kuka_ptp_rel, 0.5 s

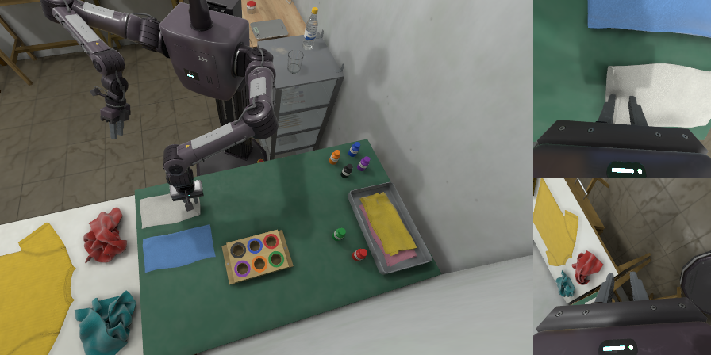R joints 139 60 -132 140 -71 -13 -111, 433 -245 125, 49 -9 -87, -87 -11 -48, 28. L joints 102 26 -114 83 -69 13 2, 553 127 22, 3 -4 -100, 56 -82 5, 24. Torso joints 705. Base. Camera 832 518 996, -44 -14 -89, -35 93 3

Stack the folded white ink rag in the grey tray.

R: PTP_REL {A1 0.06, A2 0.00, A3 0.05, A4 -0.01, A5 -0.05, A6 0.11, A7 0.00}
L: PTP_REL {A1 1.38, A2 1.66, A3 -1.78, A4 2.49, A5 1.23, A6 0.34, A7 0.64}
L: GRIP(20.3)
